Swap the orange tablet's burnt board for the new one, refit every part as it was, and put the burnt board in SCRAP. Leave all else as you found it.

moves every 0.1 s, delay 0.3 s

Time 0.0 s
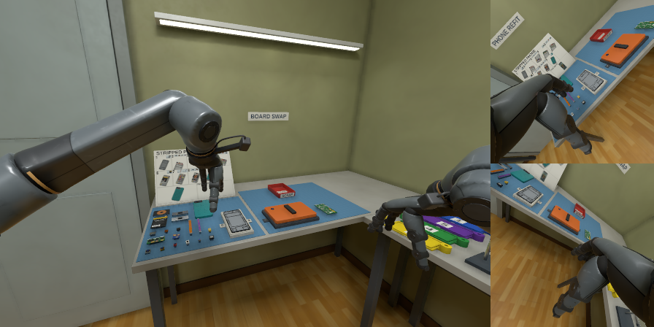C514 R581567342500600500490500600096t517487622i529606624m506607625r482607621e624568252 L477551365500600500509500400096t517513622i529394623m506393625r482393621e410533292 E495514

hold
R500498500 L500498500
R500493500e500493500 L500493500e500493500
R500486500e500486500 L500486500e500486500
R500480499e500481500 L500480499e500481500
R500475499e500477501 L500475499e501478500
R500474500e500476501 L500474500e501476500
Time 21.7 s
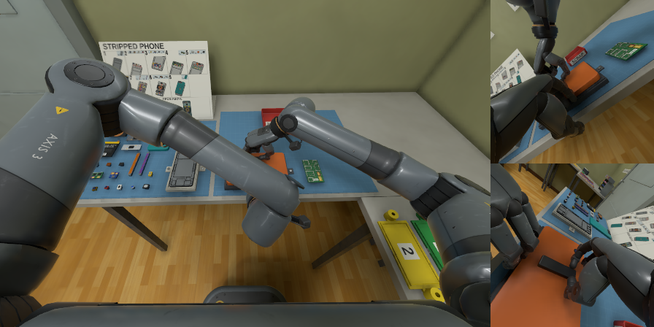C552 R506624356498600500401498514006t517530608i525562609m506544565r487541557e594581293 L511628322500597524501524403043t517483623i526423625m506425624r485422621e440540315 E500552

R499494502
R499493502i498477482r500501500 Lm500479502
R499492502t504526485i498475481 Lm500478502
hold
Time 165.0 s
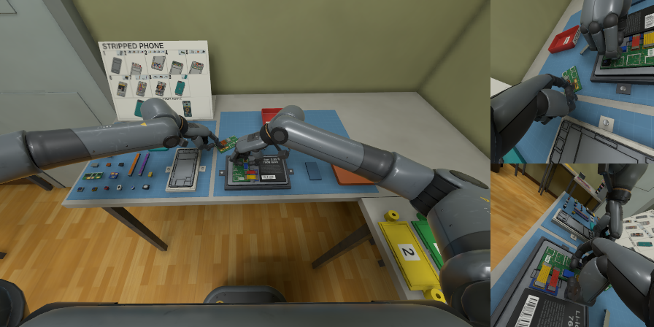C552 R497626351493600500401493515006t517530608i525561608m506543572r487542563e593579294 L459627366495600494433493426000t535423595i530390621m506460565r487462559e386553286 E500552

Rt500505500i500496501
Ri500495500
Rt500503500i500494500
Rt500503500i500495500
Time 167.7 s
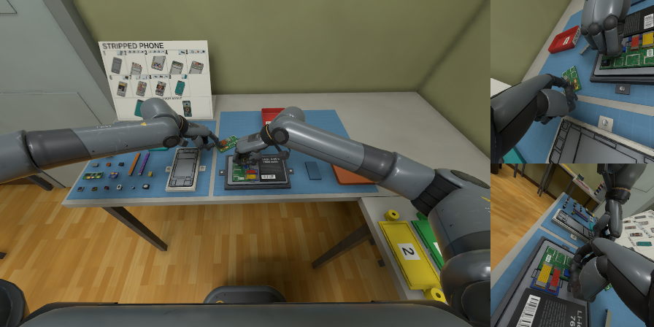C552 R497626351492600499402492516000t516541606i524549608m506545564r486543557e594579294 L459627366495600494433493426000t535423595i530390621m506460565r487462559e386553287 E500552

R492496527500517499500t501487502i502515501m500499510r500497507
R491498528500517499500t500487503i501514502r500498507
R490500527500517499500t500492501i501508501m500500505r500499505
R489500526500518498500m500500502
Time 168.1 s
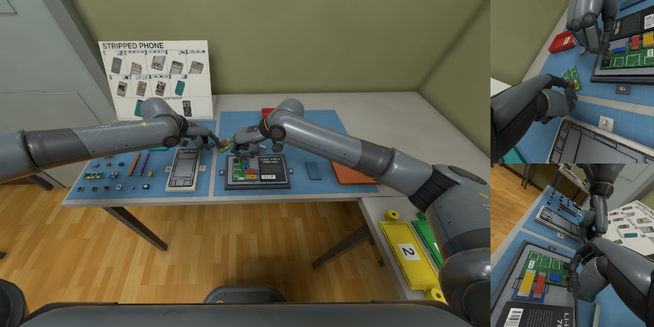C552 R495622358492600500406493532000t517540606i524551607m506545566r487542559e592578296 L459627366495600494433493426000t535423595i530390621m506460565r487462559e386553287 E500552

R488502526500518498500
R487503526500517499500
R485507524500517499500
R483508521501518499500
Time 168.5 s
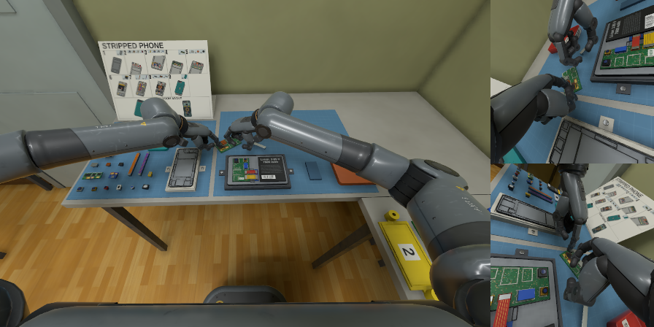C552 R491621370495600501417495556010t517528608i526565609m506544575r487540566e584579301 L459627366495600494433493426000t535423595i530390621m506460565r487462559e386553286 E500552

R481510516501518498500
R479512512500516498500
R483512506500512499500
R489510501501508500500
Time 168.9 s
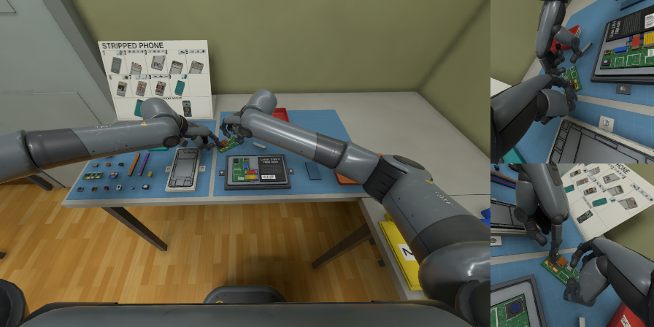C552 R484624381496600501435497576010t517527608i526565609m506544575r487540567e572581304 L459627366495600494433493426000t535423595i530390621m506460565r487462559e386553286 E500552

R495506499501504500500
hold
hold
hold
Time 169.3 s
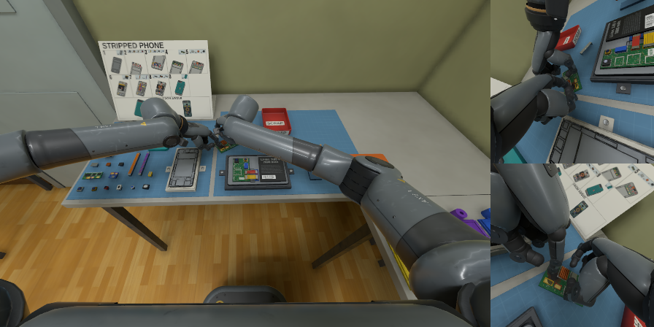C552 R477628384498600501450498587010t517527608i526565609m506544575r487540567e562583306 L459627366495600494433493426000t535423595i530390621m506460565r487462559e386553286 E500552

R498503500500504500500
R497505499500507500500
R498506499500505500500
R499505499e499499501
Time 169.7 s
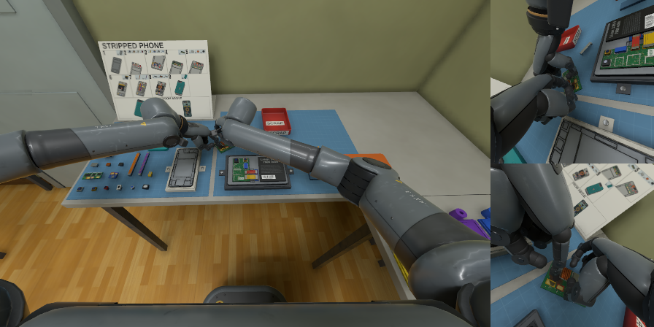C552 R477629384498600502451497587010t517527608i526565609m506544575r487540567e561584305 L459627366495600494433493426000t535423595i530390621m506460565r487462559e386553286 E500552

R499503500
hold
hold
Rt500503500i500497500 L500500500
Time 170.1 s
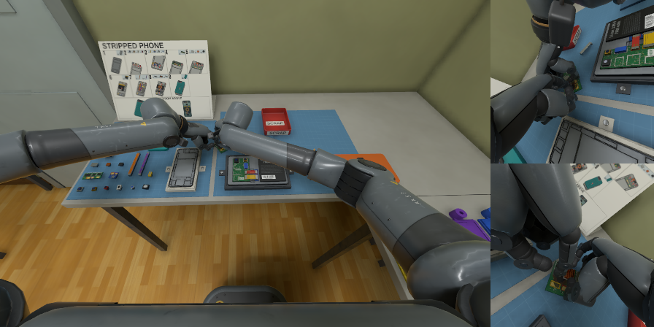C552 R476631384498600502457497590010t517527608i526565609m506544575r487540567e560585305 L459627366495600494433493426000t535423595i530390621m506460565r487462559e386553286 E500552

Rt500505500i499495500
Ri499495500
Rt501502499i500498499
Rt501505497i500495497m500500497r500501498
Rt501509495i499492495r500500497
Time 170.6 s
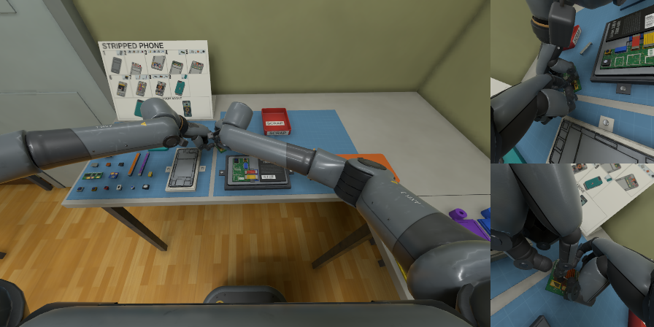C552 R476631384498600502457497590008t517529608i525563609m506544575r487540567e559584305 L459627366495600494433493426000t535423595i530390621m506460565r487462559e386553286 E500552

Rm500500497r500500497
Rt501509497i499491496m500500497r500500497
Rt502509497m500500497r500500497
Rm500500497r500500497
Ri499491495m500500497r500500497
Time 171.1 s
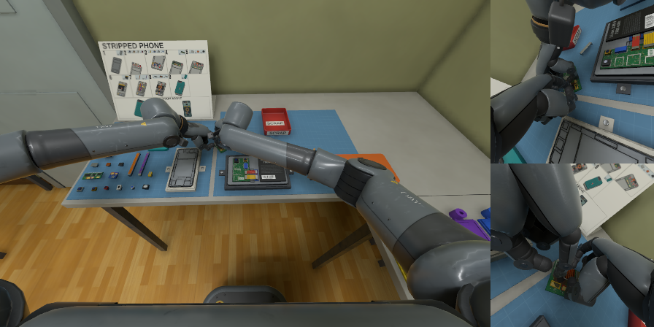C552 R476631384498600502457497590007t516529607i525562609m506544572r487540564e559584305 L459627366495600494433493426000t535423595i530390621m506460565r487462559e386553286 E500552

hold
R501499500m500500497r500501497
R501497500
R500494500
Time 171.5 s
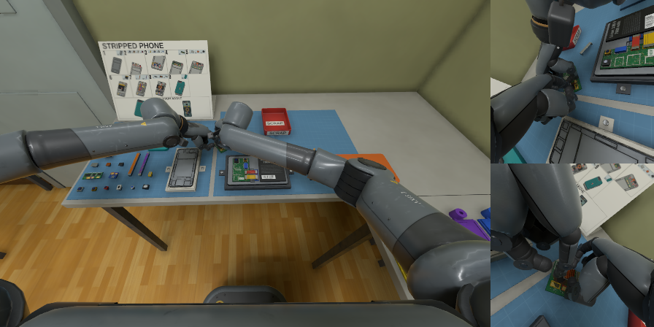C552 R476631384498600502457497590007t517529608i525562609m506544568r487540560e559584305 L459627366495600494433493426000t535423595i530390621m506460565r487462559e386553286 E500552

R499491500t502510496m500501498r500501499
R500490500
R500491500
R500494500
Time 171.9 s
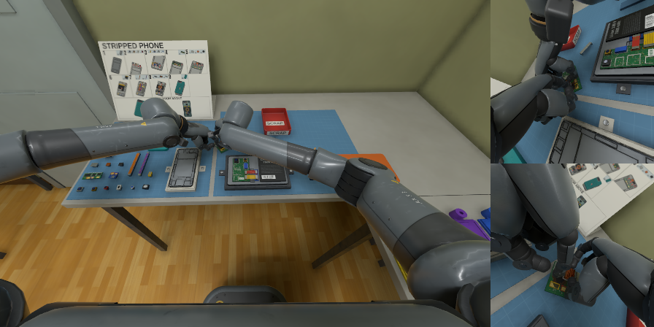C552 R476630384498600502457498590007t516529608i525562609m506544565r487541557e560584305 L459627366495600494433493426000t535423595i530390621m506460565r487462559e386553286 E500552

hold
hold
hold
R507496499500496500500
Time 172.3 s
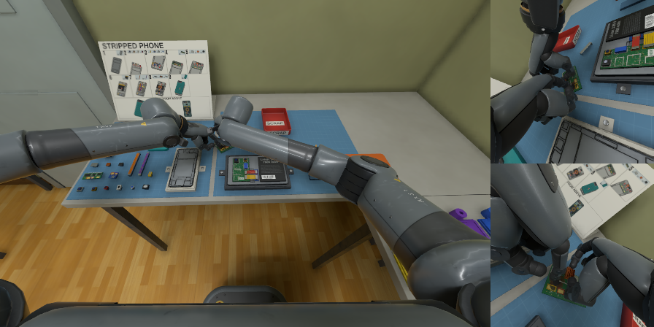C552 R476627384498600502457497590008t516529608i525562609m506545564r486542557e560583306 L459627366495600494433493426000t535423595i530390621m506460565r487462559e386553286 E500552

R515493498500492500500
R519490494500488500500
R520490490500484500500
R519491484499483500500
R516492478499483499500 L500500501
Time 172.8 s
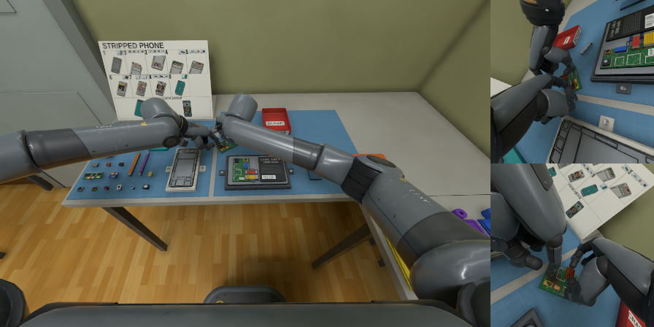C552 R479625383498600502452497587008t516529608i525562609m506545564r486542557e564582306 L459627366495600494433493426000t535423595i530390621m506460565r487462559e386553286 E500552

R511493473499482499500 L501498505500503500500
R508495472499482500500 L502497511500506500500
R506497471499483500500 L504499518500509500500
R504499470499483500500 L505501523501511500500
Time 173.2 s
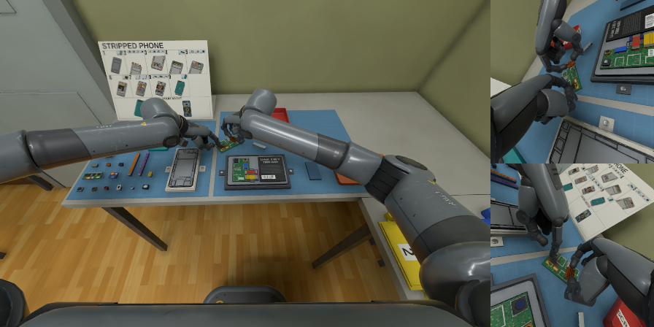C552 R487621377499600502432498573008t516529608i525562609m506545564r486542557e576580304 L459627366495600494433493426000t535423595i530390621m506460565r487462559e386553286 E500552

R502500470499482500500 L504504520501511500500e515502515
R501501471499482500500 L502506512500508500500
R500502470499483500500e510495496 L501504505500504500500
R499504471499483500500
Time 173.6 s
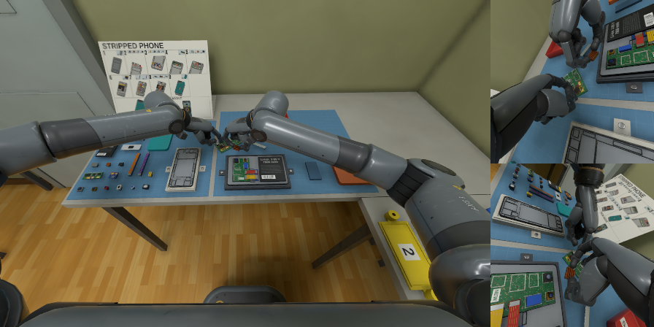C552 R490620364499600501415498553008t516529608i525562609m506545564r486542557e585579300 L460627373495600495424493436000t535423595i530390621m506460565r487462559e391554292 E500552

R498507474499484500500
R499510478499486499500 L500500500
R499511487499491499500
R499509495499496500500
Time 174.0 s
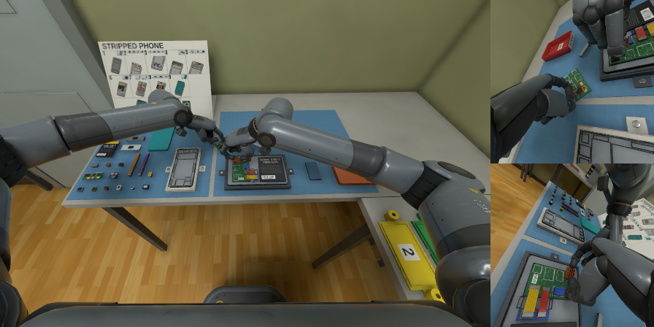C552 R490621351498600500404498528008t516529608i525562609m506545564r486542557e590578298 L461629376494600496419493442000t535423595i530390621m506460565r487462559e394555295 E500552

R499505499
hold
R500500500500500500500
hold
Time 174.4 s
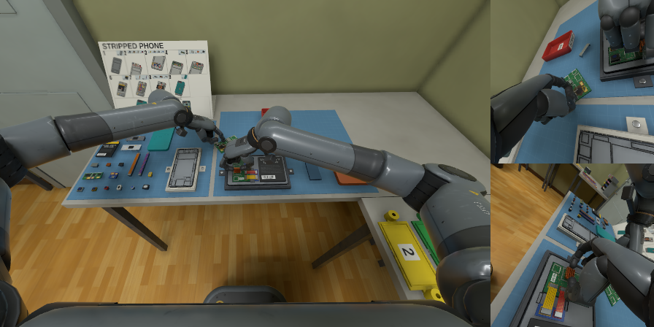C552 R490625345499600499401499514008t516529608i525562609m506545564r486542557e590579297 L461629376494600496419493442000t535423595i530390621m506460565r487462559e394555295 E500552

hold
R501501500499500499500
R501502500498500498500
R500502500
R500502500
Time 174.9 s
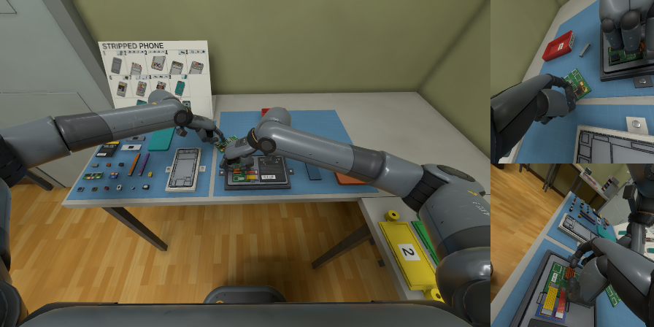C552 R490626345499600499401499514008t516529608i525562609m506545564r486542557e590579297 L461629376494600496419493442000t535423595i530390621m506460565r487462559e394555295 E500552

R500502500
R500502499
hold
hold
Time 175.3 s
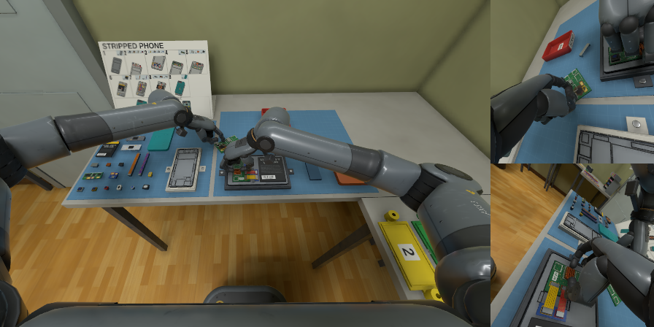C552 R490627345501600497401501514008t516529608i525562609m506545564r486542557e589579297 L461629376494600496419493442000t535423595i530390621m506460565r487462559e394555295 E500552

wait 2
R500501500499500498500
R500501500499501497500
R500503500501501500500
R501504499503500503500
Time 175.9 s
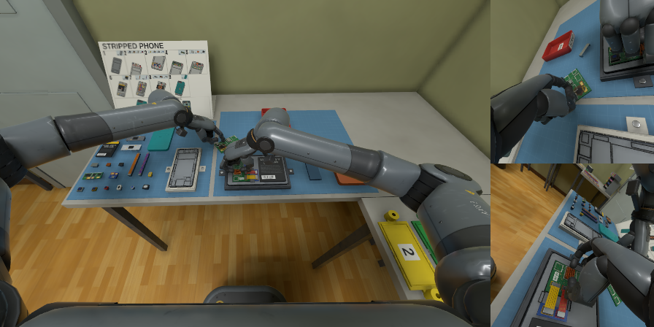C552 R490627345501600497401501514008t516529608i525562609m506545564r486542557e589579297 L461629376494600496419493442000t535423595i530390621m506460565r487462559e394555295 E500552

hold
R501504500501500501500t503510497r500501500
R500504500
hold
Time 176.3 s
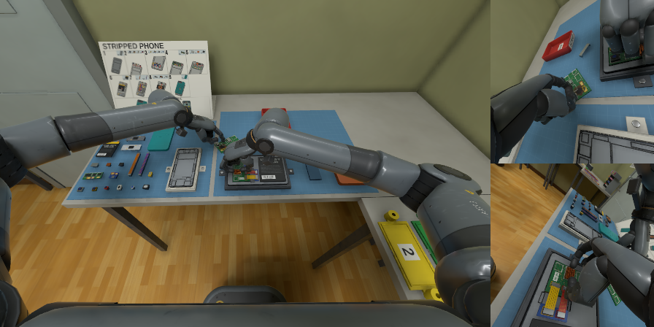C552 R490627345501600499401501515008t516529607i525562609m506545564r486542557e589579297 L461629376494600496419493442000t535423595i530390621m506460565r487462559e394555295 E500552

Rt504512495i499489494
R501502500t505517492i499484491 L499503501
R501501500t503514494i499487493 L499507501
Rt501505498i500495498 L498508500
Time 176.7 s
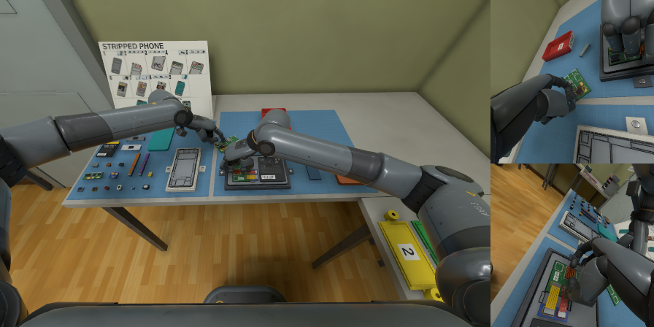C552 R490627345500600500401500515008t516529607i525562609m506545564r486543556e590579297 L461629376494600496419493442000t535423595i530390621m506460565r487462559e394555295 E500552

R500500500t500499500i500501500 L498507498
R501495501500501500500t500498500 L498507498
R501490505500503500500t500499500 L498508498i500501500
R502488514500509500500t500501500i500501500m500500501r500499501 L498508498
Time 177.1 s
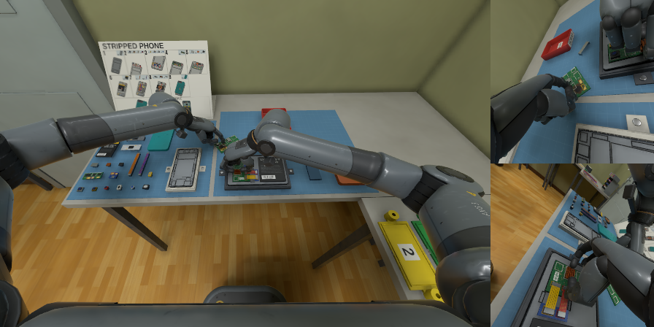C552 R490627345500600500401500515008t516529607i525562609m506545564r486543556e590579297 L460631377495600496419493442000t535423595i530389620m506460565r487462559e394556295 E500552

R504490524500514500500t500501500m500499505r500499505 Li500503501
R504493530501516501500m500500506r500497506 Li499505502
R504495531501517501500t501500500m500500506r500498507
R504498532501517500500m500500506r500499505 Li499506502
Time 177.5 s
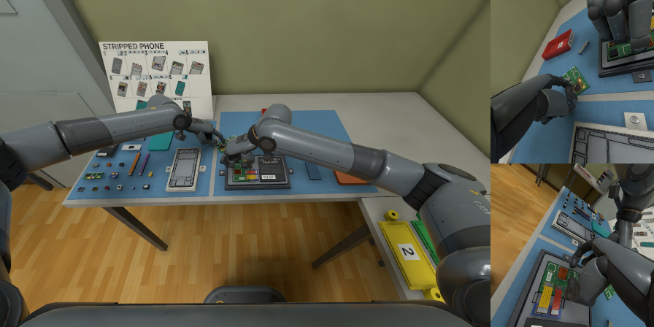C552 R491624348500600500402501521009t516528607i525563609m506545564r486543557e590578298 L460631376496600497419495441000t535423595i530386619m506460565r487462559e393557294 E500552

R502500532501517500500m500499505 Li499507503
R501501532500518501500r500500502
R500502533500518501500 L499507499i499507503
R498503533501517500500 Li499509503
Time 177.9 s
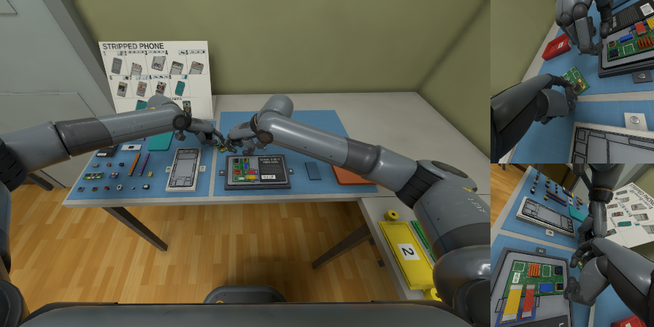C552 R492621361500600500411500545008t517529607i525564609m506544572r487540565e587578299 L460631376496600497419495441000t535423595i530386619m506460565r487462559e393557294 E500552

R495505532501517500500
R491508530501518500500 Li499509503
R487510527501518500500 Li499509503
R481511520501517500500e472504507 Li499509503
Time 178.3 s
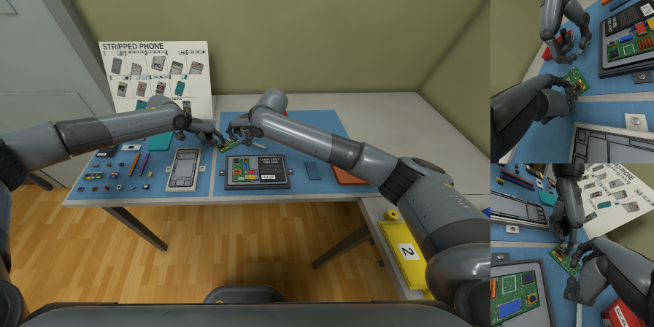C552 R492622377499600501428499569008t517529607i525564609m506543574r487540567e580579302 L460631377497600497419496441000t535423595i530388620m506460565r487462559e393557294 E500552

R478513513501516500500e472504505
R481512507502512500500 Li499510503
R488510503501507500500
R495506501 Li499510504
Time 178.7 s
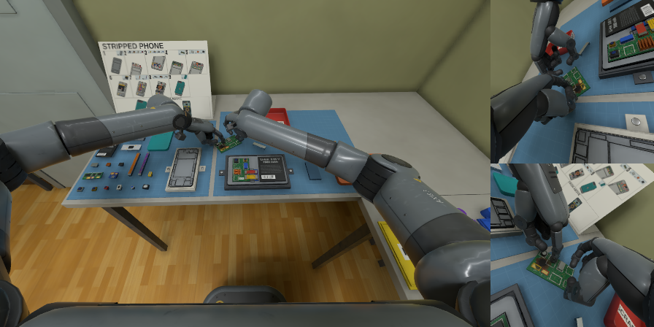C552 R485626387498600501448498586008t517529607i525564609m506543574r487540567e569581306 L460631377497600497419496441000t535423595i530388620m506460565r487462559e393557294 E500552

Li499510504
R499501500
Li499510503
Li499510503
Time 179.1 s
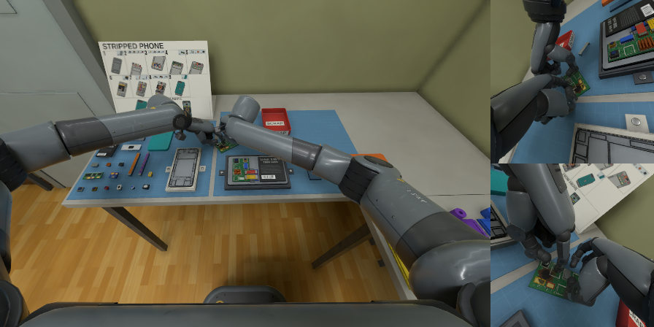C552 R481629388499600502457498590008t517529607i525564609m506543575r487540567e562583306 L460631377497600497419496441000t535423595i530389620m506460565r487462559e393557294 E500552

hold
R500501501 Li499510503
R500502502 Li499510503
hold
Li499510503
hold
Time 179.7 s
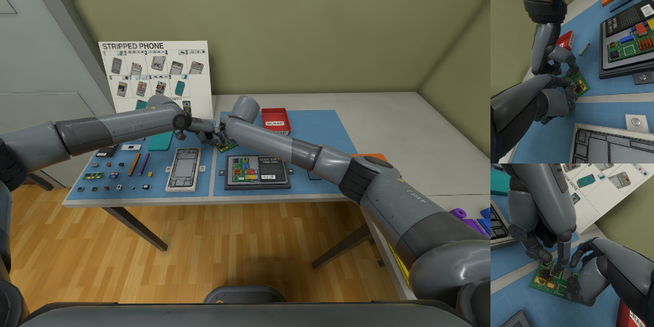C552 R481629388499600502456497590008t517529607i525564609m506543575r487540567e562583306 L460631377497600498419496441000t535423595i530390621m506460565r487462559e393557294 E500552

Li499510503
R499502501
R499505501500501500500
R499507500
R499506500
R500504501
hold
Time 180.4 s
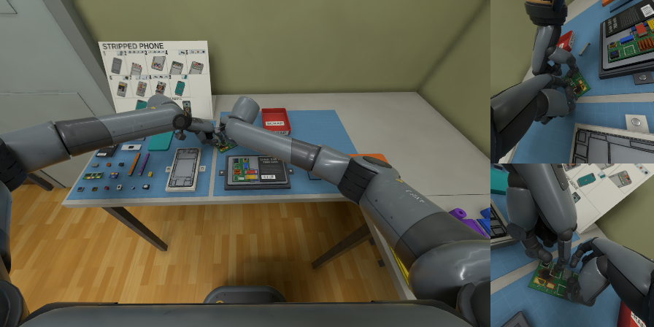C552 R481630388499600502457497590008t517529607i525564609m506543575r487540567e561583306 L460631377497600498419496441000t535423595i530390621m506460565r487462559e393557294 E500552

hold
Rt500502500i500497500
Rt500504500i500495500
Ri500495500
Rt500499500i500499500
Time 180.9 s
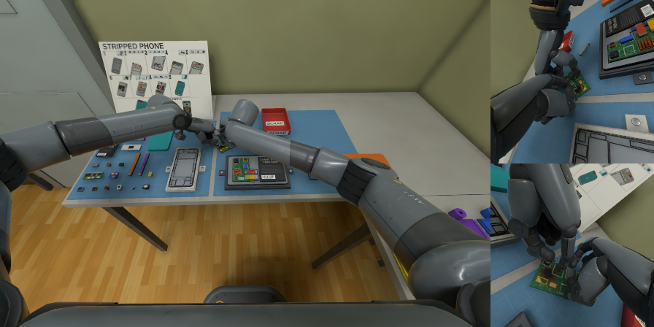C552 R480632388498600502457497590008t518529607i525564609m506543575r487540567e561584306 L460631377497600498419496441000t535423595i529390621m506460565r487462559e393557294 E500552

R500502501t500502498i500497497m500500499r500500499
Rm500500498r500500498
Rt500504499i499496498
Rm500500498r500500498 Li499509503
hold
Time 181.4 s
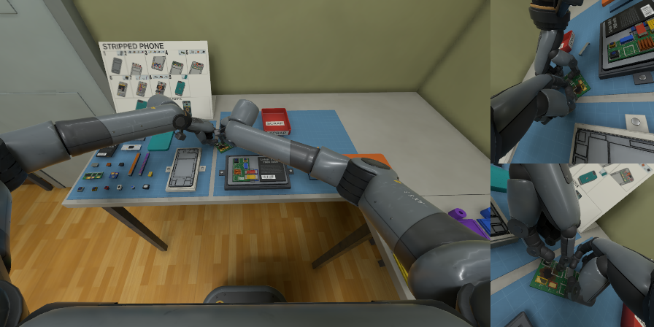C552 R481632388499600502457497590006t517530607i525561609m506543574r487540566e561584306 L460631377497600498419496441000t535423595i529390621m506460565r487462559e393557294 E500552

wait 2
R500501501
R500500501
R500498501
R500497501
R500495501t501504499i500494498m500500499r500501499
R500493501t501505498 Li499508502
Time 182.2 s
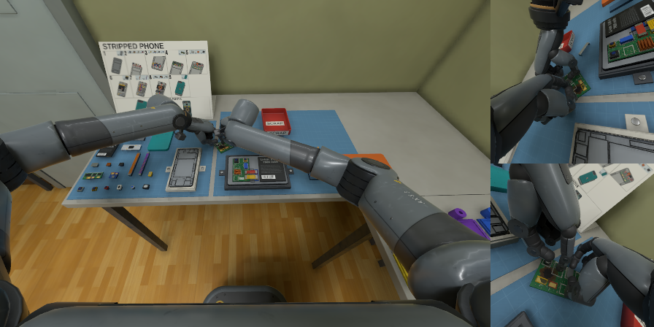C552 R481631388499600502457497590005t517531607i525561609m506543572r487540564e561584306 L460631377497600498419496441000t535423595i529390621m506460565r487462559e393557294 E500552

R499491501t501505498i500495498m500500498
R499492501t501505498i500496498r500500499
R499495501t499499502i500500502m500500505r500499504
R500499501t499501502i500498502m500500505
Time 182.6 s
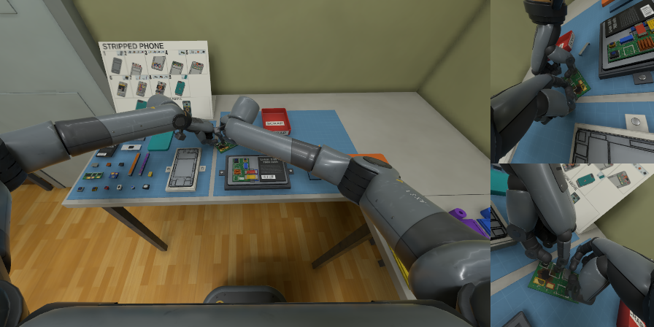C552 R481629388499600502457497590000t518534606i525556607m506544571r487541563e561583306 L460631377497600498419496441000t535423595i529391621m506460565r487462559e393557294 E500552

Rt499502502i500498502
Rt500504501i500496501 Li499508503
Rt500504500
Rt500502499i500498499 L500501501500500500500
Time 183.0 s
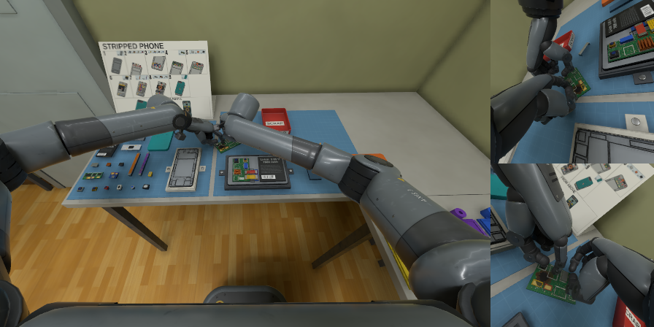C552 R481627388499600502457497590000t518536607i525554608m506543574r487540566e561582307 L460631377497600498419496441000t535423595i529390620m506460565r487462559e393557294 E500552

Rt501509495i499491494m500500498r500500498
Rt503515491i499485489m500500497r500500497
Rt504517490i499484488m500500497r500500497
Rm500500497r500500497 Li500503501
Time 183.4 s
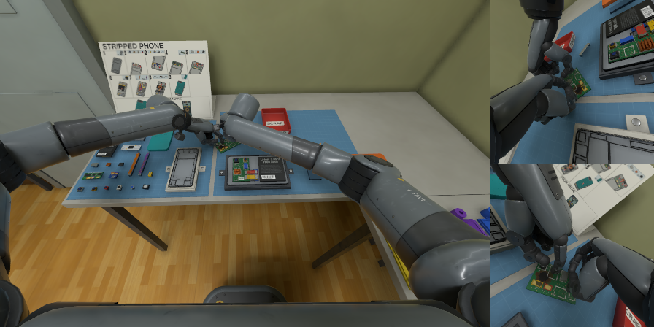C552 R481627388499600502457497590000t517539608i524551609m506544575r487540567e561582306 L460631377498600498419497441000t535423595i529393622m506460565r487462559e393557294 E500552

Rt504512492i499489491 Li500502501
Rt503501497i500500497m500500501r500500501
Rt501489502i501513501m500500504r500500504
Rt501484503i502518502m500500504r500500504 Li500499499
Rt500487503
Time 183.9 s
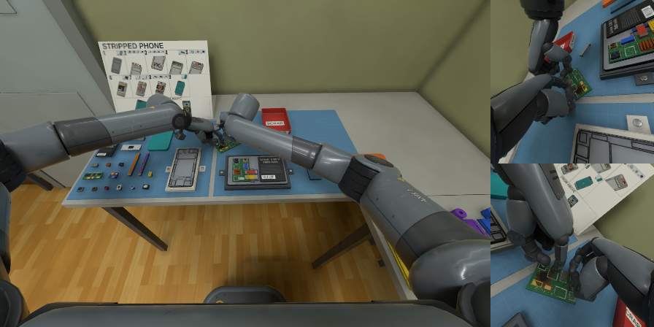C552 R481627388499600502457497590000t515542606i524548607m506544570r487540562e561582306 L460631377498600498419497441000t535423595i529395622m506460565r487462559e393557294 E500552

Rt500494500i500506501
Rm500500501 Li500499500
Ri500499500 Li500499500
Rt501501500 Li500498499
